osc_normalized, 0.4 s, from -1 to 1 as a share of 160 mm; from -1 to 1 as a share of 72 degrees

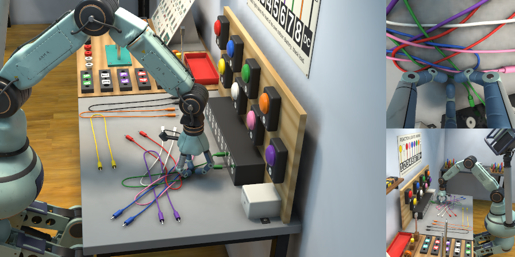R 493 -157 6, 2 2 -100, 81 58 3, 15, tips 0 -15 133, 14 8 133, -13 8 133. Base. Camera 202 -1495 988, 18 84 -52, 98 -19 4

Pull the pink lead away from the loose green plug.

[0.001, 0.003, -0.025, 0.000, 0.000, 0.000, 0.79, 0.000, 0.000, 0.000, 0.000, 0.000, 0.000, 0.000, 0.000, 0.000, 0.000, 0.000, 0.000]
